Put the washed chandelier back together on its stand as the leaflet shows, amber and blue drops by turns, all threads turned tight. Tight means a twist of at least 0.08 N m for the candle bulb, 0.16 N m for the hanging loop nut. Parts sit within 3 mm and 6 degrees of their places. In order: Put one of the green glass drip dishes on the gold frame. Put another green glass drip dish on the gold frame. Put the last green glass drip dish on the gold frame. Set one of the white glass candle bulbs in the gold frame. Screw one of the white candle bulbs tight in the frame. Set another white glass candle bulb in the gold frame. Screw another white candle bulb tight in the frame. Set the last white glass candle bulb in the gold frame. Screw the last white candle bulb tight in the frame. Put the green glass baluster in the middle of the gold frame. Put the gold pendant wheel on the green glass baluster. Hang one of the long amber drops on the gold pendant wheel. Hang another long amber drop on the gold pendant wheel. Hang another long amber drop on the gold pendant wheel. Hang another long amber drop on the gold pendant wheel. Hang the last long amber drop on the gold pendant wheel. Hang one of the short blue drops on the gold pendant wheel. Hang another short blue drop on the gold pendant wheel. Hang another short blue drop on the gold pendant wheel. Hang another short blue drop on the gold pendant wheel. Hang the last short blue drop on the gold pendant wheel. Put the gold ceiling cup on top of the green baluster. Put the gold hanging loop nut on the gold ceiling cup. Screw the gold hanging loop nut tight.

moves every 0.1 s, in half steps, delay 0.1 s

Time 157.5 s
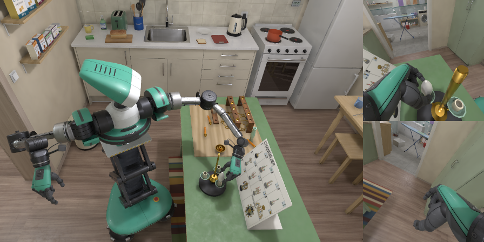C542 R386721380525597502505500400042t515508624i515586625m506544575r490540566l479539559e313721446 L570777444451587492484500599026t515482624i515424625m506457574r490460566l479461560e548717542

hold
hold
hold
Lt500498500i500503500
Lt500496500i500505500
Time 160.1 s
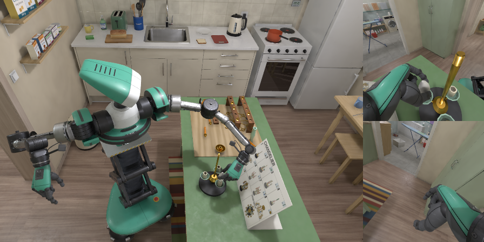C542 R386721380525597501505500400042t515508624i515586625m506544575r490540566l479539559e313721446 L568777445453586518537501593011t518473624i525440625m506455563r490458556l478458551e550720519

L504500496500524498500
L504500496500518498500
hold
hold
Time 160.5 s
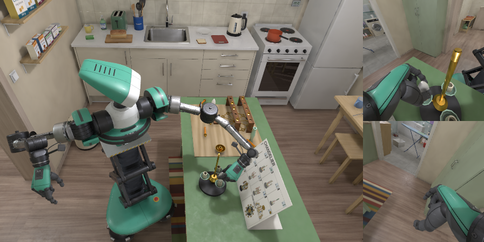C542 R385721380526597501505500400042t515508624i515586625m506544575r490540566l479539559e313721446 L568777445456587524549501587009t521471623i521440624m506455563r489457556l478458551e549721513

Li498521490
hold
hold
Lt498493498i502510497
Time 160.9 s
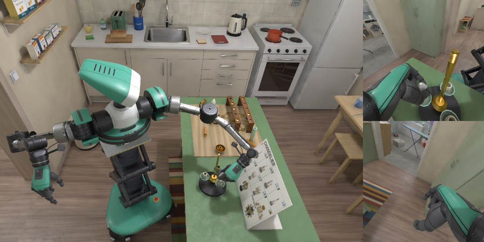C542 R385721380526597501505500400042t515508624i515586625m506544575r490540566l479539559e313721446 L567777445456587524549501587002t524465622i516441623m506455563r489457556l478458551e549721513

Lt497506501i502500500
Li502498501
Lt496506501i501498500
Lt497504501i501498500
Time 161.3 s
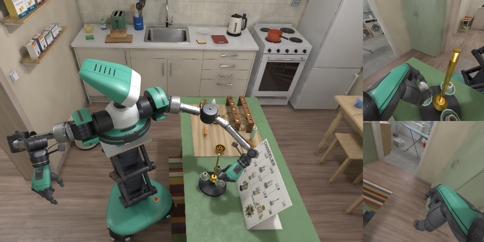C542 R386721380525597501505500400042t515508624i515586625m506544575r490540566l479539559e313721446 L568777444456587524549501587011t523471623i518436625m506455563r489457556l478458551e549721512

Lt498503500i501499499
Lt496510500i500492500m500501504r500500503l500501503
Lt493511501i498489501m500502507r500501504
Lt493508501i497488501m500502507r500502507l501502506
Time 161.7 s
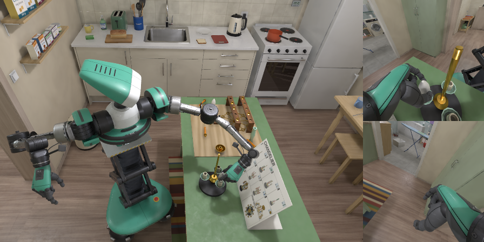C542 R386721380525597502505500400042t515508624i515586625m506544575r490540566l479539559e313721446 L569777444456587524549501587023t519480624i518428625m506457566r490458558l478459553e549721512

Lt496502501i497496501m500500506l501501503
Li498501500m500499505r500499504l500500503
Lr500500502l500500502
Lt500499500r500500502
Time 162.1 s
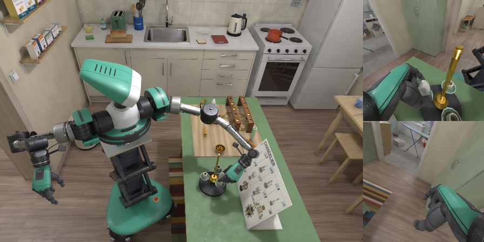C542 R386721380525597502505500400042t515508624i515586625m506544575r490540566l479539559e313721446 L569777444456587524549500587027t515482625i515425626m506457574r490459564l478460558e549721512

Lr500501502
Ll501500501
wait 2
L500500500500496500500l500501501
L502500500500490500500e503490514
L502500502500482500500
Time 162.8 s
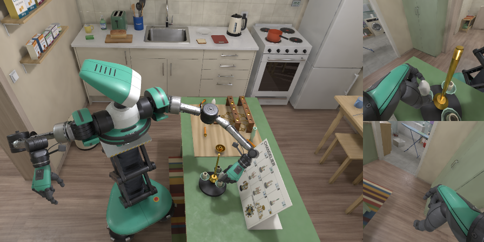C542 R386721380525597502505500400042t515508624i515586625m506544575r490540566l479539559e313721446 L569777444456587523546500589027t515482624i515425626m506457574r490460566l478461560e549720514

L502498502500474500500
L500500504500466500500
L502500502500462500500
L502500504500460500500
